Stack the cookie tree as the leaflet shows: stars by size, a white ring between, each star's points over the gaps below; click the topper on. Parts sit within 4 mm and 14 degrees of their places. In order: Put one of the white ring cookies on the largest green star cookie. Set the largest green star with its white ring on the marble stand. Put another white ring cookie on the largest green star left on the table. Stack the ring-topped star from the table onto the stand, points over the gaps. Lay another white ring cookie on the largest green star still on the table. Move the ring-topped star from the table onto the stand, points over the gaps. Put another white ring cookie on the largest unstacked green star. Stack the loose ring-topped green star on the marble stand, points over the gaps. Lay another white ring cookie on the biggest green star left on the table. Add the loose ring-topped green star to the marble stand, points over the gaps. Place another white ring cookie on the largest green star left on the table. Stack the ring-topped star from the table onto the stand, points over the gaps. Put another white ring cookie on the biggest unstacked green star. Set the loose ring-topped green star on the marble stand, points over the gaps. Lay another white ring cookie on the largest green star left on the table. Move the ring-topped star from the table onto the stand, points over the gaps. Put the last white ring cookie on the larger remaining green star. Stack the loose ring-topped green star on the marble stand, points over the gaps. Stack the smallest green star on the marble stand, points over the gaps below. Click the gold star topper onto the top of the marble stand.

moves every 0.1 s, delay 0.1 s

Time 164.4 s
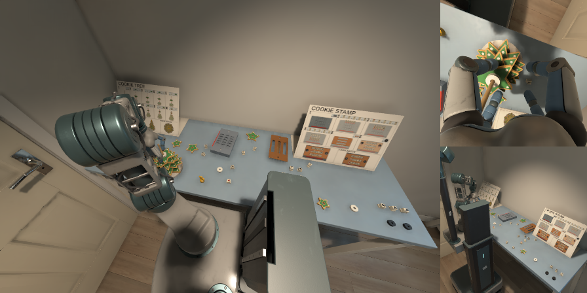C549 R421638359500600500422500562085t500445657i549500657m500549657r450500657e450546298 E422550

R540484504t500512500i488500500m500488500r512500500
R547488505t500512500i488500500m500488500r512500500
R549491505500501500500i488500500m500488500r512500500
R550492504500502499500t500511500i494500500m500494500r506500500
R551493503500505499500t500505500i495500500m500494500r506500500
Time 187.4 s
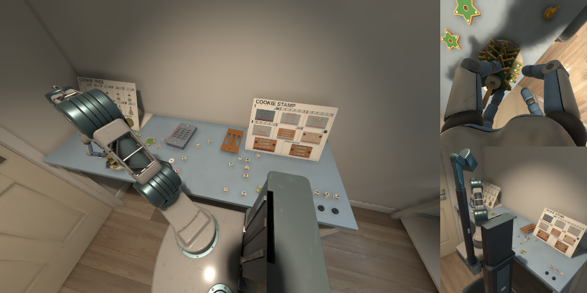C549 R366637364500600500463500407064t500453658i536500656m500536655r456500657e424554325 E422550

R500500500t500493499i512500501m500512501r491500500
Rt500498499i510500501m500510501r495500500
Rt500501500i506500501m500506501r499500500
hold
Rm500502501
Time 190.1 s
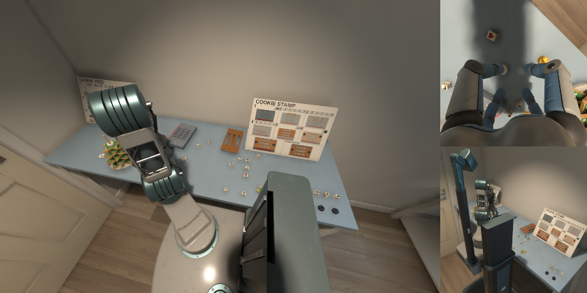C549 R425659369500600500409500542060t500461657i539500657m500539657r461500658e448547321 E422550

R502508501
hold
hold
hold
hold
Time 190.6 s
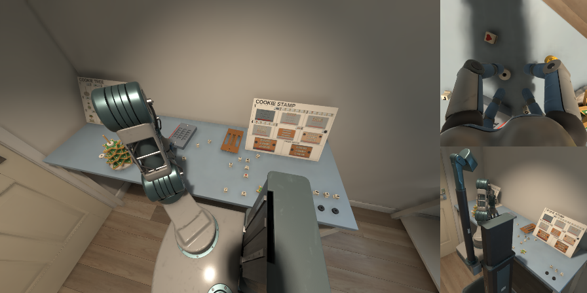C549 R426662369500600500411500545060t500460657i539500657m500540657r461500658e448547322 E422550

R499508499
R498516499
R498515500
R500510500t500504500i496500501m500496500r504500500
R501508500
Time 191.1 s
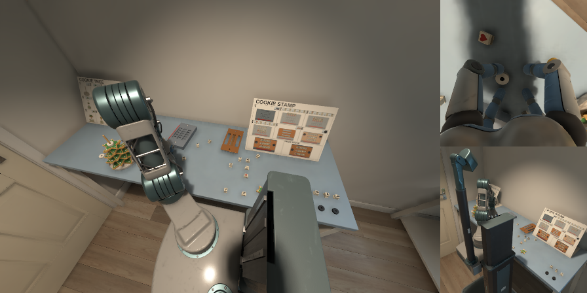C549 R425668369500600500411500545059t500461657i539500657m500539657r461500658e446548327 E422550

R500507500t500501500i500500501m500499500r502500500
Rt500503499i495500498m500494498r507500498
Rt500504499i493500498m500493498r508500498
Rt500506499i492500498m500492498r510500498
R500502500t500504499i493500498m500494498r507500498
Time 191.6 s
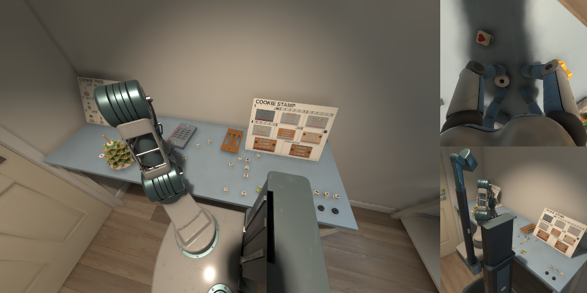C549 R425669369500600500411500545046t500466656i532500656m500531656r470500656e445549328 E422550

Rt500504499i495500499m500495499r505500499
Rt500504499i496500499
hold
Rr503500499
Rt500504500m500499500
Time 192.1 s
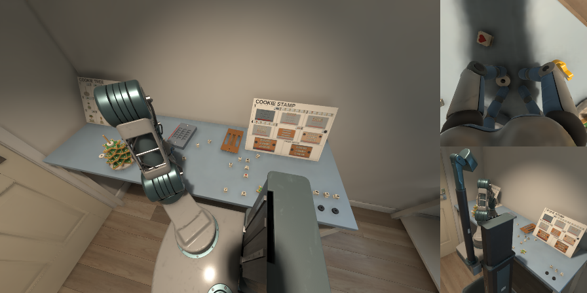C549 R426669369500600500411501545039t500468656i527500655m500526655r472500656e445549328 E422550

hold
hold
R499499500r503500500
R498496501i500500501m500501501r502500500
R499487501500498500500
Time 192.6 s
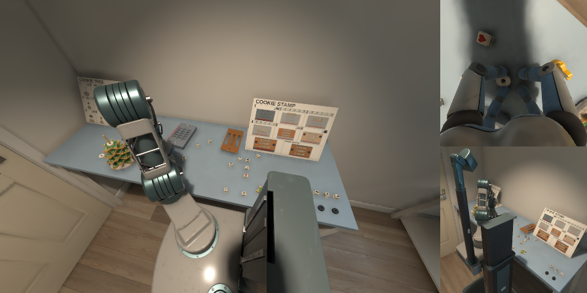C549 R425669369500600500411500545037t500469657i526500655m500526655r472500656e445548327 E422550

R498478502500495500500
R493475511500490500500r503500499
R487477522500485500500
R484482526500485500500
R485488522500488500500i501500500
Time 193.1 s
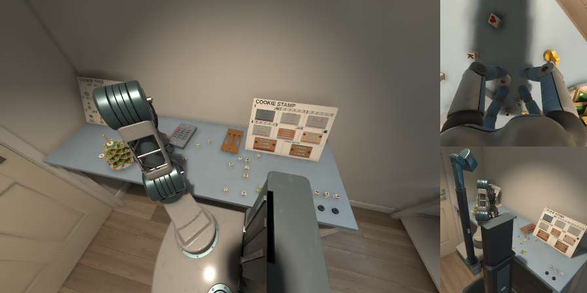C549 R420657377500600500403500526038t500470657i527500656m500527656r472500656e447548326 E422550

R491494513500493500500
hold
hold
hold
R500500500
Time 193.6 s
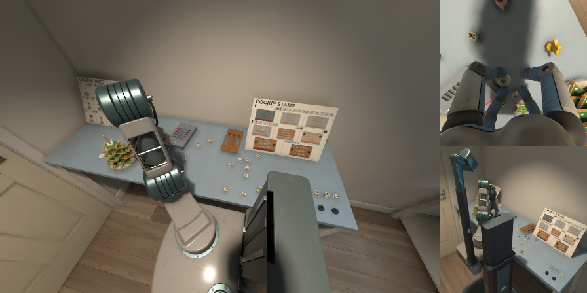C549 R418655380500600500402500520038t500470657i528500656m500527656r472500656e446549329 E422550

B501500500
B510500500
B525500500
R497501500500500500500 B538500501
B542500501
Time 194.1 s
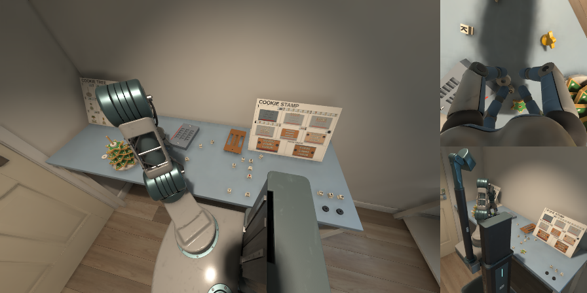C549 R418655380500600500402500520038t500470657i528500656m500527656r472500656e446549328 E422550

B537500501
B524500501
hold
hold
hold
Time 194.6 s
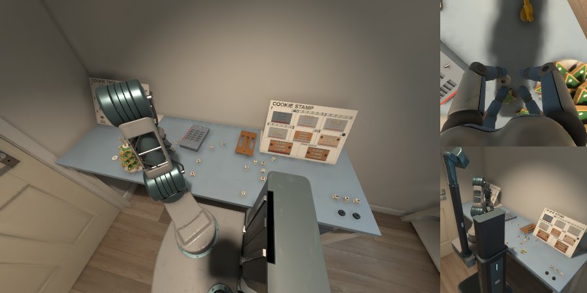C549 R418655380500600500402500520038t500470657i528500656m500527656r472500656e445549328 E422550

hold
hold
hold
hold
hold
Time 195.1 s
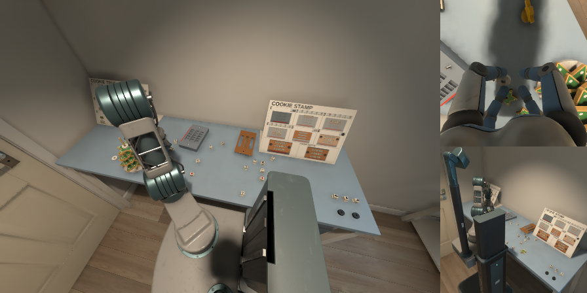C549 R418655380500600500402500520038t500470657i528500656m500527656r472500656e446549328 E422550

R500500501
R497501506500498500500
R490503516500495500500
R484506527500491500500
R480509534500489500500
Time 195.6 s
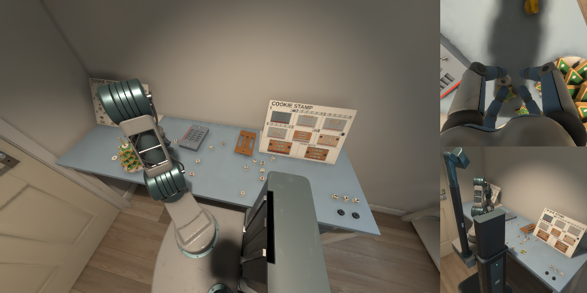C549 R414657387500600500401500513038t500470657i528500656m500527656r472500656e443551335 E422550

R478512536500488500500
R480514532500488500500
R485512524501491501500
R491507513501495501500
R497502505
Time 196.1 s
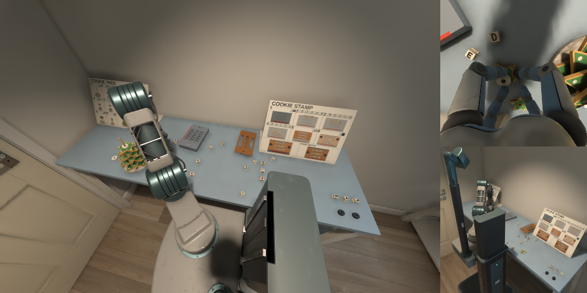C549 R405663401500600499400500495038t500470657i528500656m500527656r472500656e436560348 E422550

hold
hold
hold
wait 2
R499500499
Rr502501500
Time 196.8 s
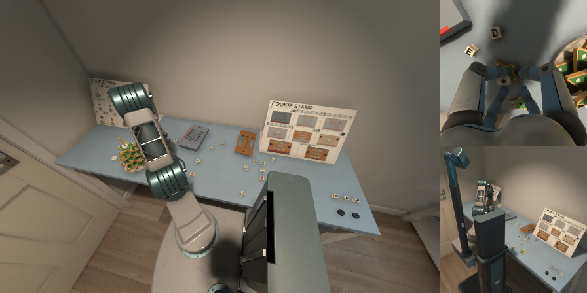C549 R405663402500600500400500495038t500470657i528500656m500527656r472500656e436560348 E422550

hold
hold
R502505499r503501499
R503509498
R502509499
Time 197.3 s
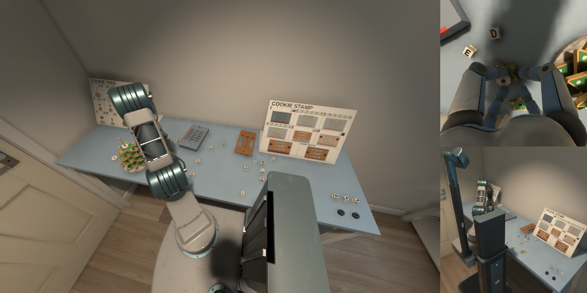C549 R405665401500600500400500495038t500470657i528500656m500527656r473500657e436560349 E422550

R500507499
hold
R500501500t500501500r502501499
Rr501500500
Rt500499500i501500500m500501500r499500500
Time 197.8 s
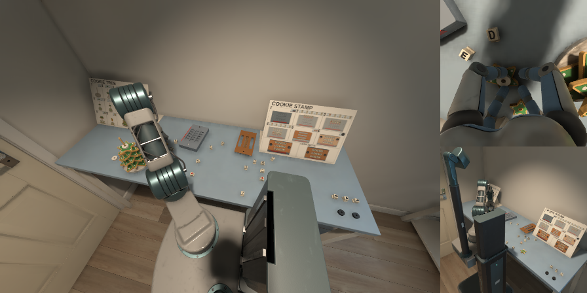C549 R405667401500600500400500495038t500469657i528500656m500527656r473500656e435561349 E422550

Rt500497500i504500500m500504500r496500500
Rt500496500r496500500
hold
Rt500499500i503500501m500503501r496500500
Rt500499500i503500501m500504501r496500500
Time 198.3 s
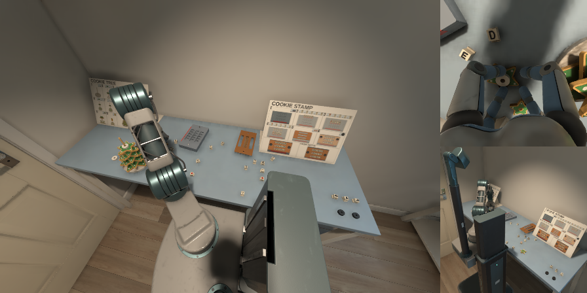C549 R405667401500600500400500495046t500466657i531500656m500531656r468500657e435561349 E422550

Ri504500501m500504501
Ri503500501m500504501r498500501
hold
Rr499500501
Rt500499500
R500498500t500493500i507500500m500507500r493500500
R500490500500499500500t500486500i514500500m500514500r487500499
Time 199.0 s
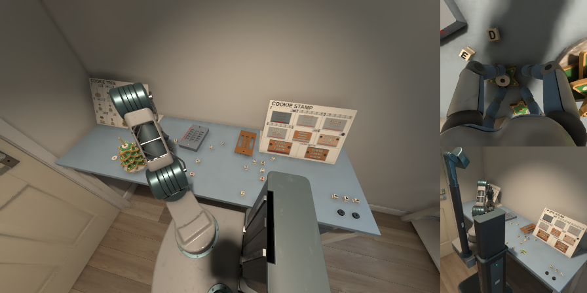C549 R405667401500600500400500495052t500464657i535500657m500535657r464500658e435561349 E422550

R499481498500497500500r488500499
R497477492500492500500r492500500
R495480487500488500500m500503500
R496498489500489500500
R498514496500494500500r499500500
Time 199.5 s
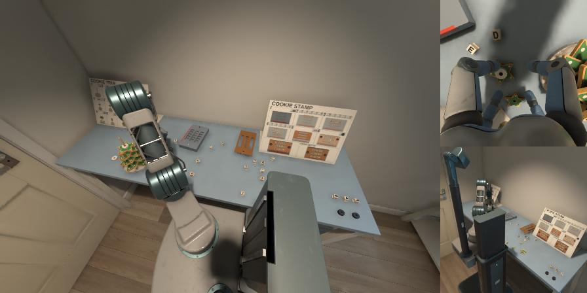C549 R404658397500600500402500482079t500451657i549500657m500549657r452500657e437557344 E422550

R500515499
R500505500500499500500
hold
hold
R500509500
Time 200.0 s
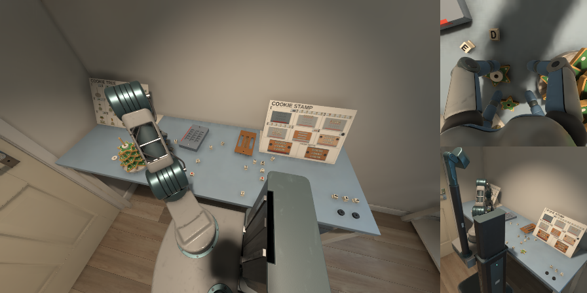C549 R404662397500600500403500478079t500451657i549500657m500549657r451500657e436558345 E422550

R500516500
R500515500
R500510500t500504500i496500500m500496500r504500500
R500507500t500502500
R500506500499500501500t500504500
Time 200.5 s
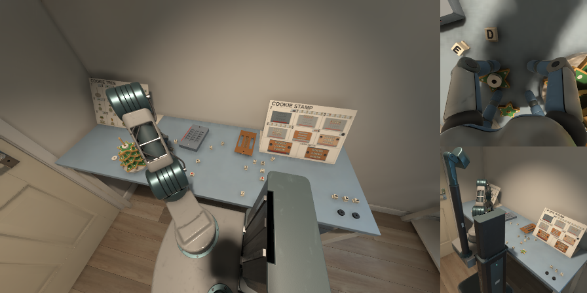C549 R404668397500600500402500478076t500452657i548500657m500547657r452500657e434560348 E422550

Ri496500499m500496499r504500499
Rt500505499i492500498m500492498r508500498
Rt500505499i492500498r508500498
Rt500505499m500494499r507500499
Rt500505500i495500500m500496500r505500500
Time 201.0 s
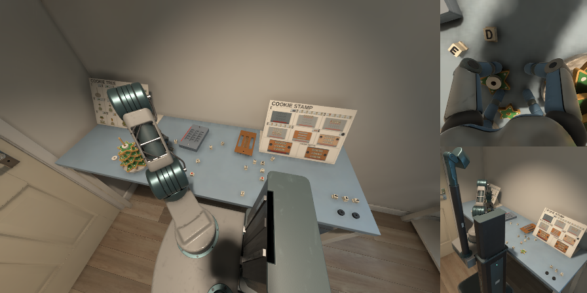C549 R404669397499600499402499478063t500457656i539500656m500539656r460500656e435561348 E422550

Rm500497500
Rt500505500i497500500m500497500r504500500
Rt500506499i497500500m500497500r506500499
Rm500497500
Ri498500500r506500499
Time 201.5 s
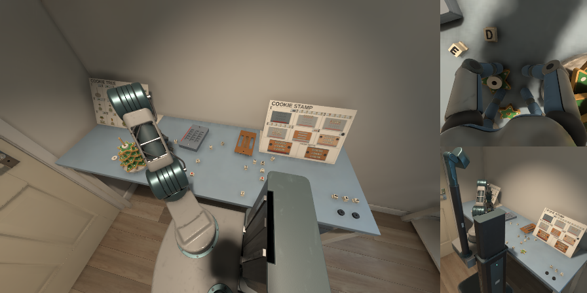C549 R404669397499600499402499478057t500459657i535500656m500534655r462500657e435561348 E422550

R500499500500500500500i498500500m500498500
R500496500
R500487499501501499500
R499477498501503500500
R498464496500507500500
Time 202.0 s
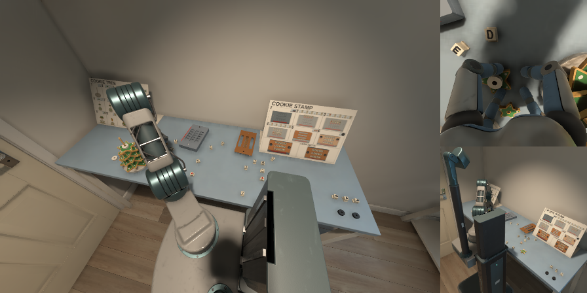C549 R404667397500600500402500479054t500459657i532500656m500532655r462500657e435559347 E422550

R497455494499512500500r507500498
R496449492500516500500
R495448490500517500500
R494448488499518500500
R493449488499518500500
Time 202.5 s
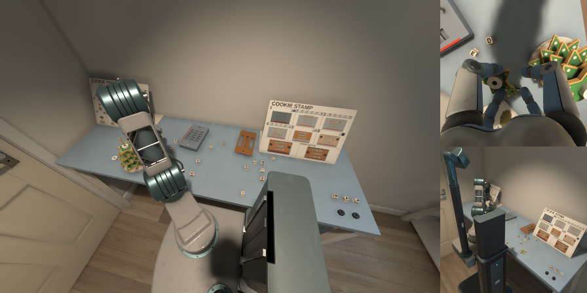C549 R402640392500600500400500505054t500459657i532500656m500532655r462500657e440551334 E422550

R492450487500518500500
R491451485500518499500
R487455480499519499500
R480462476499519500500
R471479472500518500500
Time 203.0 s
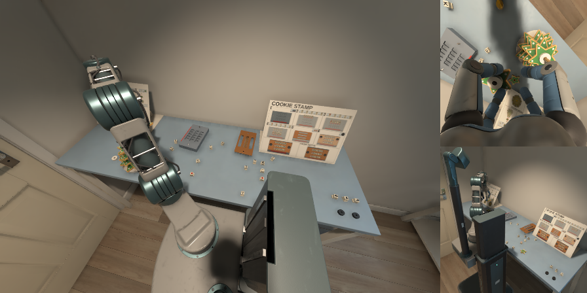C549 R396614383500600500408500539054t500459657i532500656m500532655r462500657e439549324 E422550

R462496471500517500500
R455505475499516500500
R456507482500514500500
R467511489500509500500
R480512494500504500500
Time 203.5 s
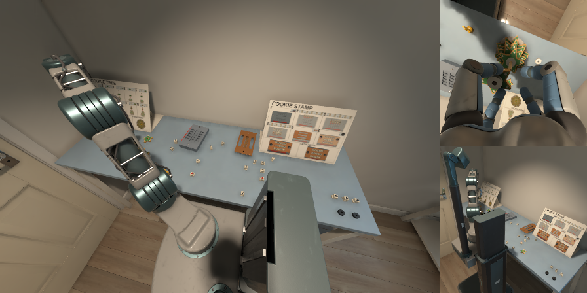C549 R376613370500600500423500564054t500459657i532500656m500532655r462500657e427551321 E422550

R492507499500502501500
R498502500r507501498
Rr507501498
Rr507501498
R500501500r507501498
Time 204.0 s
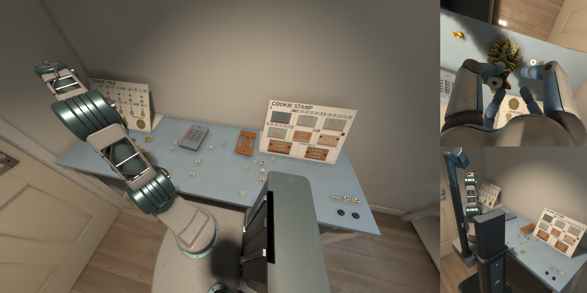C549 R372616370500600500425500566054t500459657i532500656m500532655r462500657e425552321 E422550

R502503500500499500500r507501498
R503505499500498500500r507502498
R502506500r507502498
R500506500r507502498
R500506500r507502498
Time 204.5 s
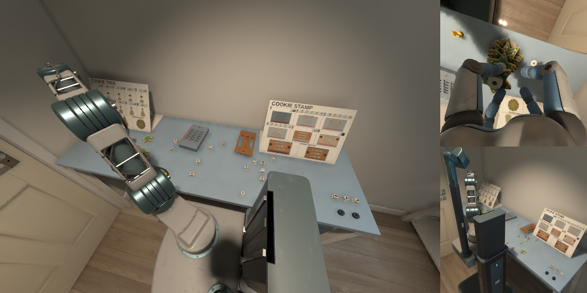C549 R373618369500600500424500565054t500459657i532500656m500532655r462500657e426552321 E422550

R500505500t500504500r507502498
R500504500r507502498
R500504500r507502498
R500505500r507502498
R500506500r507502498
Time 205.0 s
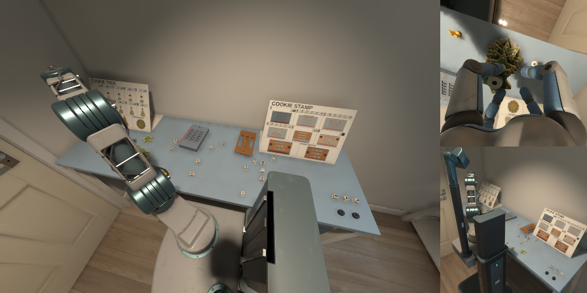C549 R373621369500600500424500565054t500459658i532500656m500532655r462500657e426552321 E422550

R500509500r507502498
R500512500r507502498
R500517500r507502498
R500520500r507502498
R500518500r507502498
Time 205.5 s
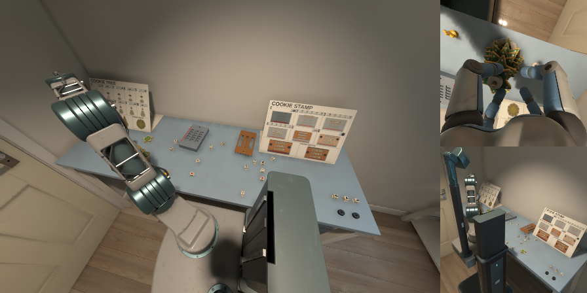C549 R373626369500600500424500565054t500459658i532500656m500532655r462500657e425552321 E422550

R501513500t500503499r505501499
R501506500t500501500r502500500
Rt500499500i501500500m500501500r499500500
Rt500497500i504500500m500504500r497500500
Rt500495500i506500500m500506500r495500500
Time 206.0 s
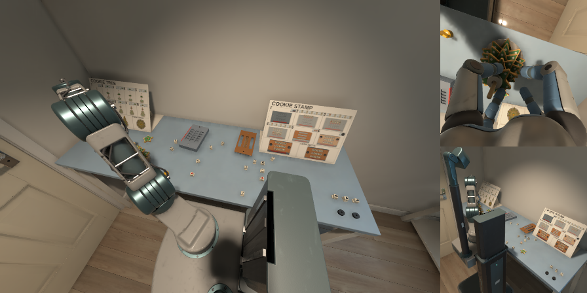C549 R373632369500600500424500565055t500458658i532500656m500532655r461500657e425552321 E422550

Rt500494500i511500501m500510501r493500500
R500500500t500497499i510500501m500510501r495500500
Rt500499500m500508502
Rt500501500i504500501
hold
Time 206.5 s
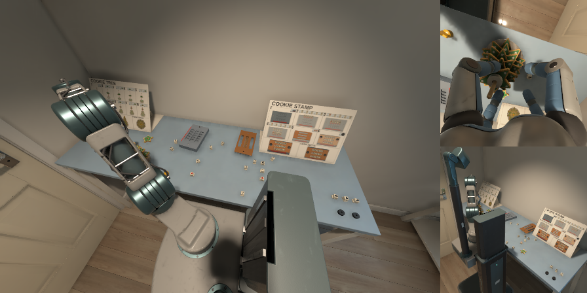C549 R373632369500600500424500565072t500453657i544500657m500544657r454500657e425552321 E422550

Rt500501500i502500501
Rm500501500
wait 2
R493493499t500497500i504500500m500504500r496500500
R484488499500499500500
R472494499500495500500t500497500i503500500
